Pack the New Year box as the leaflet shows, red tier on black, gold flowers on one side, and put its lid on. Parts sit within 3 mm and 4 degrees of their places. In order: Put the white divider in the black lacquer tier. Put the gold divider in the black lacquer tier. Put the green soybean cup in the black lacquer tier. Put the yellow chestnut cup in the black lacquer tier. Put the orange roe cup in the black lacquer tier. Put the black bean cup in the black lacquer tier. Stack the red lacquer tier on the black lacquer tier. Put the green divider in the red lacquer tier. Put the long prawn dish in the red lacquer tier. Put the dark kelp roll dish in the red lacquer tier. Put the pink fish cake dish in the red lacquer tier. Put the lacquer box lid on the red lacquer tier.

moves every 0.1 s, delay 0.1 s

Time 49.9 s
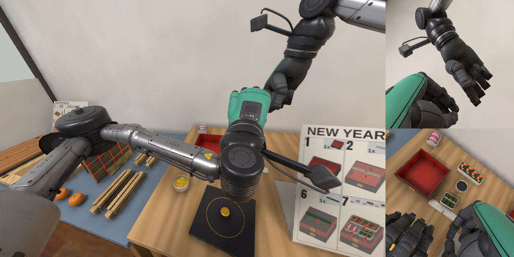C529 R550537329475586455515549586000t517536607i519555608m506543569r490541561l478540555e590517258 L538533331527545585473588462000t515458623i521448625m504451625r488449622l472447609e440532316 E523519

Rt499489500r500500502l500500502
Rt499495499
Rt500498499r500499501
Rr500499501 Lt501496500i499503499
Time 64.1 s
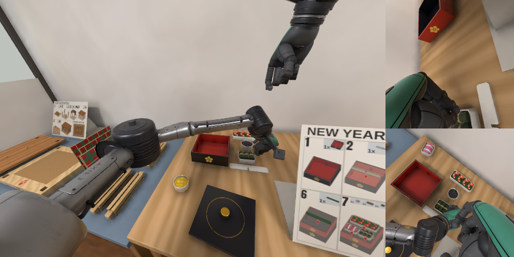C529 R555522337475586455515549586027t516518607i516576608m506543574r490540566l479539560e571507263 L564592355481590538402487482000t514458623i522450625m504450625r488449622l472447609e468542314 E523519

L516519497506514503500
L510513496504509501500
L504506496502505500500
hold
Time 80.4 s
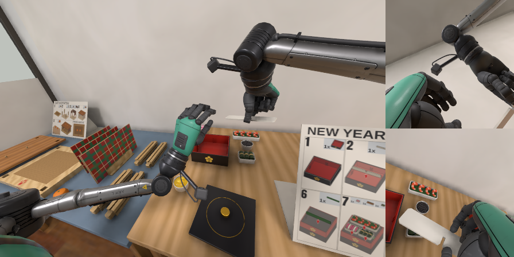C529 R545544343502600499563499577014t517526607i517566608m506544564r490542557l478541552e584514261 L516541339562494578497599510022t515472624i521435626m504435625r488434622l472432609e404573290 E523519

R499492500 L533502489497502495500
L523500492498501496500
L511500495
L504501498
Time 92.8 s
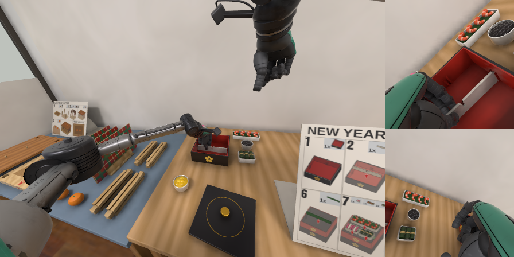C529 R548523341502600499562500578026t516518607i516575607m506544574r490540566l479539560e581506259 L513599380506600506453508412001t515462624i521444626m504447625r487451622l472450609e425549312 E523519

Lt500501500i500499500m500498500r500498500l500498500
Lt500502500i500498500m500498500r500497500l500497500
Lt500503500i500498500m500497500r500497500l500496500
Lt500507500i500492499m500491500r500489500l500489500
Li500494499r501491500
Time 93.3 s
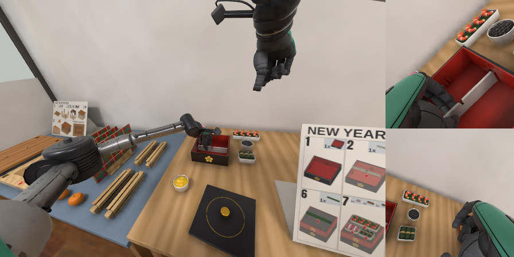C529 R548523341502600499562500578026t516518607i516575607m506544574r490540566l479539560e581506259 L513599380506600506453508412006t515464624i521442626m504444625r487447622l472446609e425549312 E523519

Li500496500r501492500l499490500
Lr500496500l500494500
L500494500r500497500
L500485500l501499500
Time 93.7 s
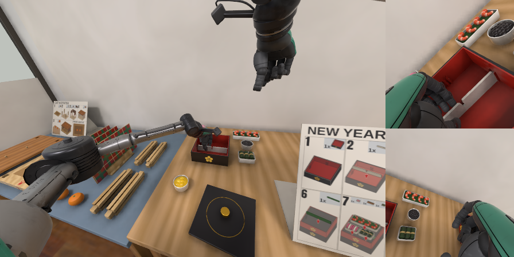C529 R548523341502600499562500578026t516518607i516575607m506544574r490540566l479539560e581506259 L513599380506600506453508412018t515469624i521436626m504437625r487437622l472434609e425549312 E523519

L500473500
L499463500
L500463500e500484501
L500473499
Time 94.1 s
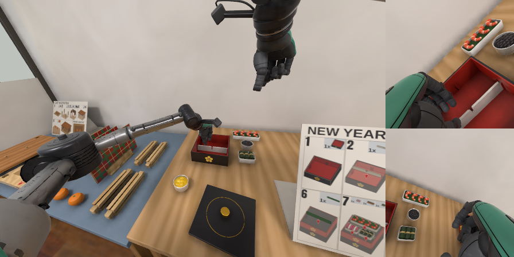C529 R548523341502600499562500578026t516518607i516575607m506544574r490540566l479539560e581506259 L513588381506600506453508412018t515469624i521436626m504437625r488436622l473434609e425546312 E523519

L500486499
L500495500
hold
hold
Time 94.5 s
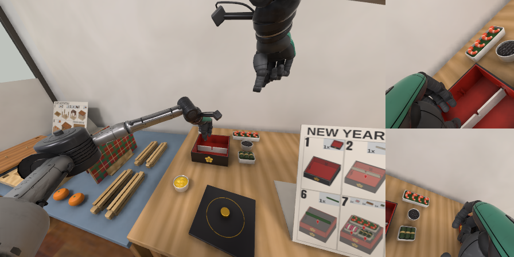C529 R548524341502600499562500578026t516518607i516575607m506544574r490540566l479539560e581506259 L513583381506600506453508412018t515469624i521436626m504437625r488436622l473434609e425543313 E523519

hold
B500499501
B500495508
B501485521
B503474537
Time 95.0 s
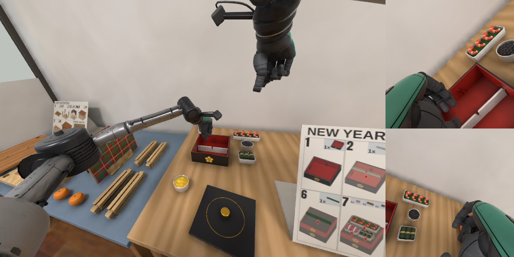C529 R548524341502600499562500578026t516518607i516575607m506544574r490540566l479539560e582506259 L513583381506600506453508412018t515469624i521436626m504437625r488436622l473434609e426543311 E523519

B505464551
B506456563
B507449572
B508446578
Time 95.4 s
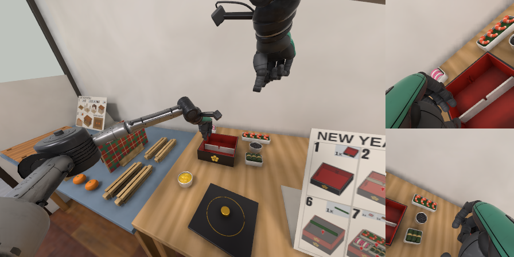C529 R548524341502600499562500578026t516518607i516575607m506544574r490540566l479539560e582506260 L513583381506600506453508412018t515469624i521436626m504437625r488436622l473434609e425543310 E523519

B509445579
B509446577
B508450572
B506456563
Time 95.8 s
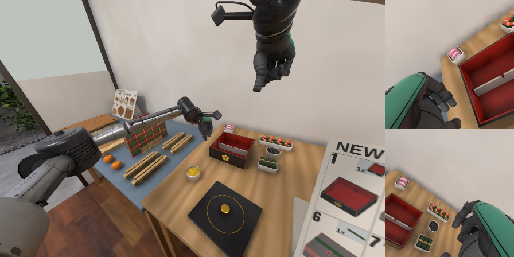C529 R548524341502600499562500578026t516518607i516575607m506544574r490540566l479539560e582506260 L513583381506600506453508412018t515469624i521436626m504437625r488436622l473434609e425543311 E523519

B504465551
B503475536
L498499500 B502487520
hold
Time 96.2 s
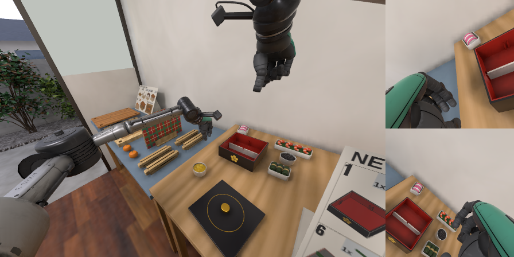C529 R548524341502600499562500578026t516518607i516575607m506544574r490540566l479539560e581506259 L513583381506600506453508412018t515469624i521436626m504437625r488436622l473434609e425543313 E523519

hold
hold
hold
hold
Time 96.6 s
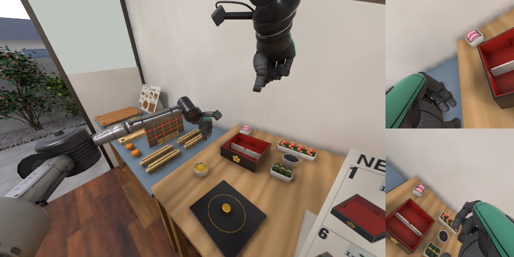C529 R548524341502600499562500578026t516518607i516575607m506544574r490540566l479539560e581506259 L513583381506600506453508412018t515469624i521436626m504437625r488436622l473434609e426543313 E523519

hold
hold
hold
hold
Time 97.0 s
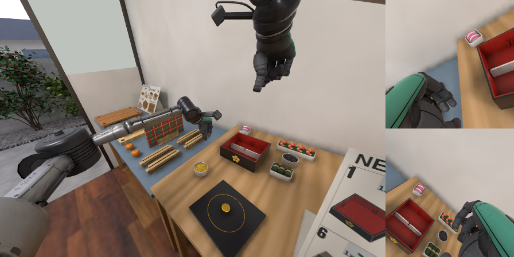C529 R548524341502600499562500578026t516518607i516575607m506544574r490540566l479539560e581506259 L513583381506600506453508412018t515469624i521436626m504437625r488436622l473434609e425543313 E523519

hold
E498500
E481501
E452502
E416504
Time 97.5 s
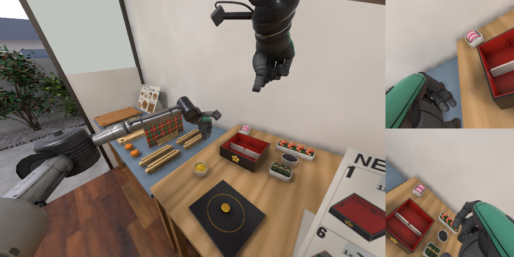C529 R545524342502600499560500580026t516518607i516575607m506544574r490540566l479539560e580506261 L509583381506600506455508411018t515469624i521436626m504437625r488436622l473434609e423543310 E521519

E384505
E363506
E358506
E368506
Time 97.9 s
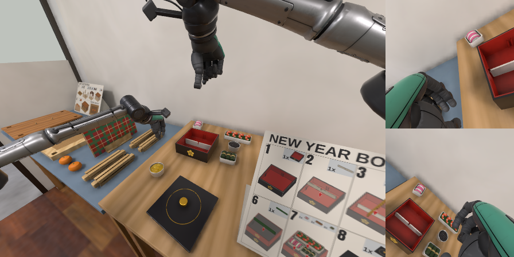C531 R500523350502600500527500596026t516518607i516575607m506544574r490540566l479539560e563505287 L453582373503600508490508401018t515469624i521436626m504437625r488436622l473434609e398542277 E500520

E393505
E430503
hold
hold
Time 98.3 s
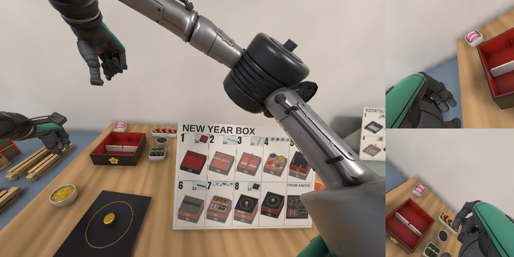C531 R442523335502600501478500598026t516518607i516575607m506544574r490540566l479539560e527505309 L389582332499600508539508408018t515469624i521436626m504437625r488436622l473434609e387542221 E471521

hold
hold
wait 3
Rt501499502i500502504m500500503
Rt502493511i500511513m499503518r500498510l500500502
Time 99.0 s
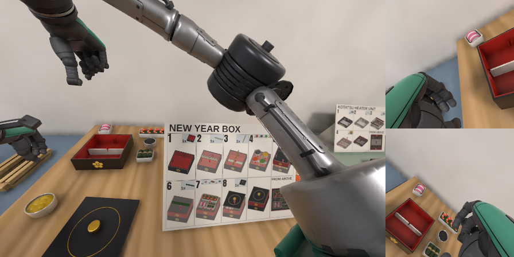C530 R439523333502600501475500597026t516518607i516575607m506543574r490540566l479539560e524505310 L386582329499600508541508409018t515469624i521436626m504437625r488436622l473434609e387542218 E469521

Rt502483516i501522517m498522541r499507535l502497519
Rt498475513i503522512m498544544r497532552l498517543
Rt500478505i505516503m499553531r498560542l493552543
Rt499487500m500541511r499554520l490563522
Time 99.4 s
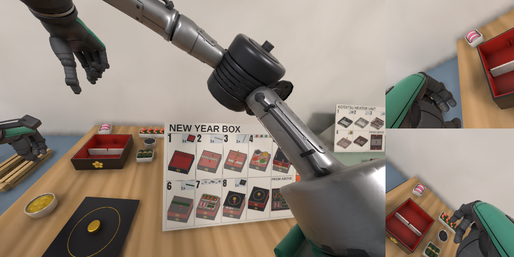C530 R439523333502600501475500597076t516496624i518601625m504574621r488557613l478544595e524505310 L386582329499600508541508409018t515469624i521436626m504437625r488436622l473434609e387542218 E469521

Rt499495499i502503499m500522501l495542501
Rm500509499r500514498l500517495
R501500500t499502501i500501500m500500499r500503498l502496501
R507502503t500507501i500494500m500493499r500495499l501494503
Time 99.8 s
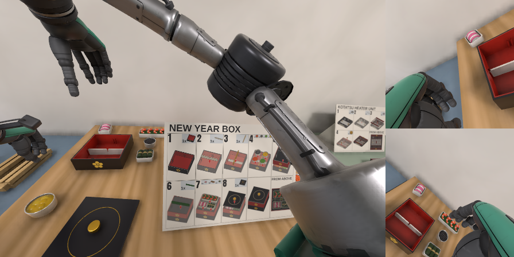C530 R439523333502600501475500597096t515488623i521603625m504605626r488602623l471599605e524505310 L386582329499600508541508409018t515469624i521436626m504437625r488436622l473434609e387542218 E469521

R516506508500499500500t500512501i500489500m500489500r500489500
R529510516500498500500t500513501i500489500m500488500r500488500l500493502
R540514522500498500500i500489499m500487500r500488500l500489502
R547517525500498500500i500488500m500488500r500488500l500486501e550514518
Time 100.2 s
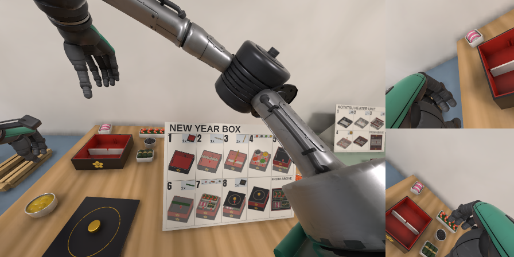C530 R446526337502600501473499596075t515502627i521591625m504592625r488591622l472589609e535509315 L386582329499600508541508409018t515469624i521436626m504437625r488436622l473434609e387542218 E469521

R549518526500497500500t499503498i500488500m500488500r500488500l500488500
R549518526500497500500t499508499i500487500m500488500r500488500l500490500
R548517526500497500500t500510500i500488500m500488500r500488500l500490500
R549518526500497499500t500512500i500488500m500488500r500489500l500496500
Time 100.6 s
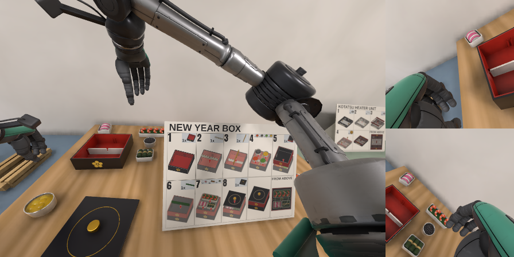C531 R466533347501600502470499595052t515509624i521575625m504577625r488575622l472573610e556516320 L386582329499600508541508409018t515469624i521436626m504437625r488436622l473434609e387542218 E469521

R549518526t500512500i500495500m500495500r500495500l500496500e549516498
R549518526500498500500t500511500i500496500m500495500r500496500
R549518526500497500500i500499500m500499500
R550519526500497500500t500503499i500496499m500497499
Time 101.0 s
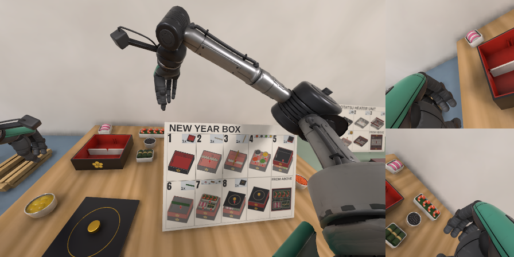C530 R485541358501600502466499594030t515522625i521566625m504568625r488567622l472568610e574523319 L386582329499600508541508409018t515469624i521436626m504437625r488436622l473434609e387542218 E469521

R549518526500497500500t500501500i500499500m500499500
R549518526501498500500t500501500m499500500
R549518526501498500500t501508499i500498500m500499500
R550518525501497500500t500501500i500501500m500499500
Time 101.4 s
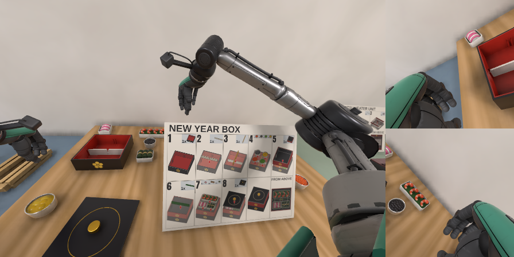C530 R502547367501600502463498593026t515524624i521565625m504566625r488566622l472568610e586529314 L386582329499600508541508409018t515469624i521436626m504437625r488436622l473434609e387542218 E469521

R551518523500497500500t500502500i500499500
R552519520500497500500t500506499i500497499m500498500
R553519518500498500500t499500500i500501500m500501500
R553519515500498500500t500499500m500501500
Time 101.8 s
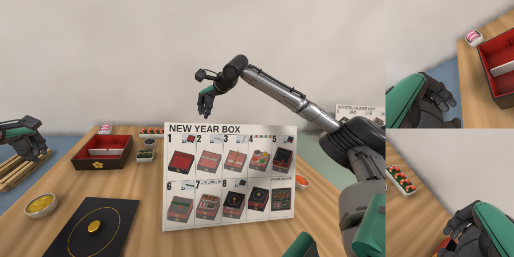C530 R525556377501600503459498591018t515531624i521562625m504565625r488566622l472568610e602534304 L386582329499600508541508409018t515469624i521436626m504437625r488436622l473434609e387542218 E469521

R554518513501497500500m500501500
R555518511501497500500
R555518509501497500500
R555518508500498500500
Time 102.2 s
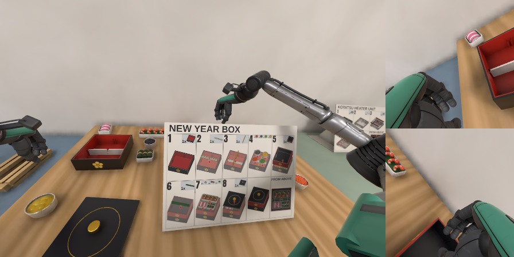C530 R546563382500600503455497589022t515528624i521565625m504566625r488566622l472568610e611536294 L386582329499600508541508409018t515469624i521436626m504437625r488436622l473434609e387542218 E469521

R555518507500498500500
R555518507500498500500e513503482
R555519507500497500500e510504485
R556519508500497500500e508504488
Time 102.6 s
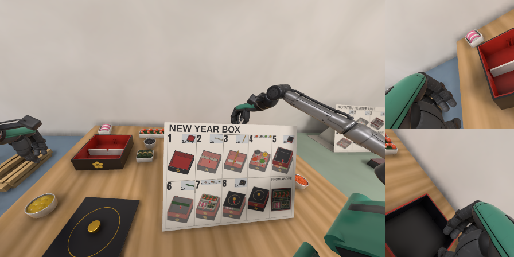C530 R569570385500600503452497588022t515528624i521565625m504566625r488566622l472568610e616536286 L386582329499600508541508409018t515469624i521436626m504437625r488436622l473434609e387542218 E469521

R556518508501497500500e506502491
R556518507e504502495
R555519506500498499500
R555519507500497499500
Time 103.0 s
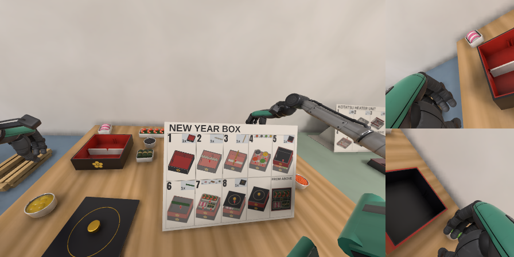C530 R588577388499600504449496586022t515528624i521565625m504566625r488566622l472568610e617537284 L386582329499600508541508409018t515469624i521436626m504437625r488436622l473434609e387542218 E469521

R554519508
R553518508501497500500
R550517507
R541513505500498499500
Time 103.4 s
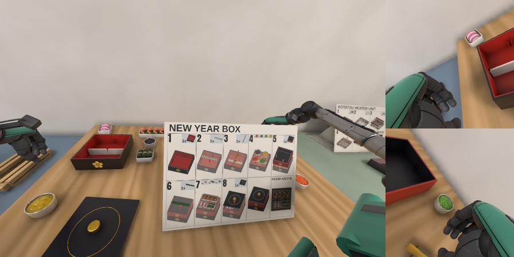C530 R610585390499600504446496584022t515528624i521565625m504566625r488566622l472568610e616538287 L386582329499600508541508409018t515469624i521436626m504437625r488436622l473434609e387542218 E469521

R529509503500499499500
R515504502
hold
R501500500
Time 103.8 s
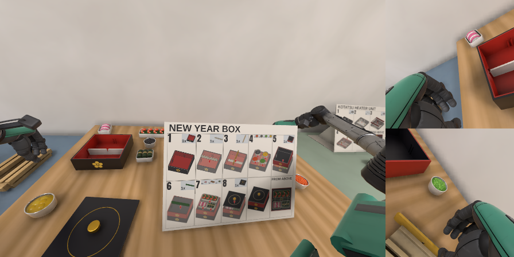C530 R622589392499600504444496583022t515528624i521565625m504566625r488566622l472568610e612538293 L386582329499600508541508409018t515469624i521436626m504437625r488436622l473434609e387542218 E469521

hold
hold
hold
R498509498500499501500
R496518497501499502500t500502500i500498500m500498500r500497500l500497500
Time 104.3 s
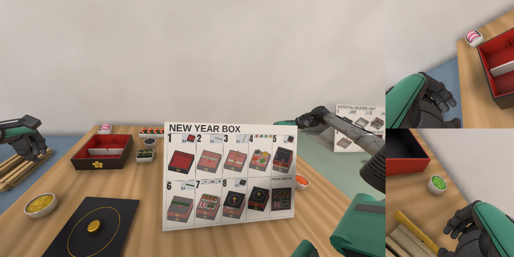C530 R622590392499600504444496583022t515528624i521565625m504566625r488566622l472568610e612538293 L386582329499600508541508409018t515469624i521436626m504437625r488436622l473434609e387542218 E469521

R497524497t500501500i500499500m500499500
R499521499t500507498i500497499m500498499
R500513500t499500500i501500500m500501500
R500505500t500504500i500498500m500499500
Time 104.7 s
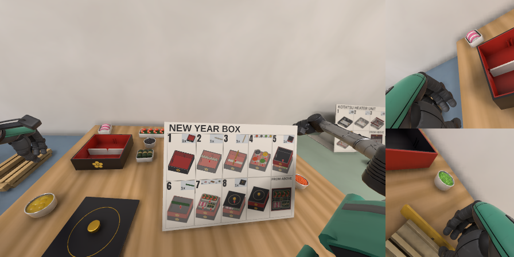C530 R621598391498600505444495582016t515532623i521563625m504564624r488563622l472565610e612539293 L386582329499600508541508409018t515469624i521436626m504437625r488436622l473434609e387542218 E469521

Rt501508498i500495499m500497500
Rt500499501i500499501m500499501r500498500l500497500
Rt500500501i500497500m500496500r500495500l500494500
Rt499499502i500497501m500496501r500495500l500494500
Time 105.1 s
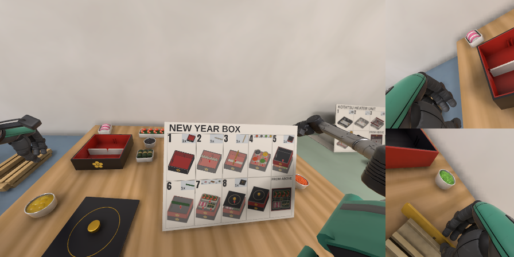C530 R621598391498600505444495582013t515533624i521561625m504562625r488561622l472562610e612539293 L386582329499600508541508409018t515469624i521436626m504437625r488436622l473434609e387542218 E469521

Rt500503501i500495500m500495500r500495500l501493500
Rt500504500i500495500m500495500r500495500l501494500
Rt500505500i500494500m500494500r500495500l500495499
Rt500505500i500495500m500495500r500495500
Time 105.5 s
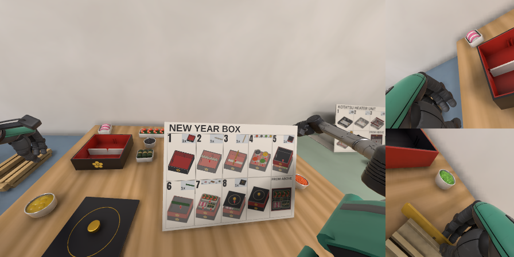C530 R621598391498600505444495582005t515536625i521556626m504557625r488555622l473555610e612539293 L386582329499600508541508409018t515469624i521436626m504437625r488436622l473434609e387542218 E469521

Rt500501500i500498500r500496500l500498500
Rt500507497i499496498m500499499r500496500l500498500
Rt501513494i499492496m500499498
Rt502518493i499490496m500497498
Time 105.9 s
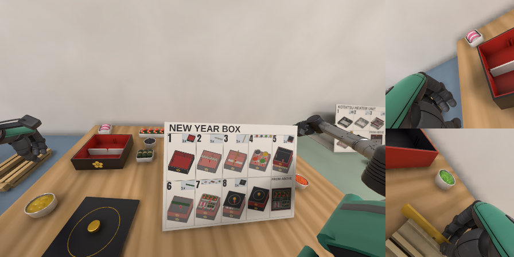C530 R621598391498600505444495582000t515539624i521554626m504553625r488550622l472551609e612539293 L386582329499600508541508409018t515469624i521436626m504437625r488436622l473434609e387542218 E469521

Rt502516494r500497498
Rr501496498
Ri499489496
Rr501497499
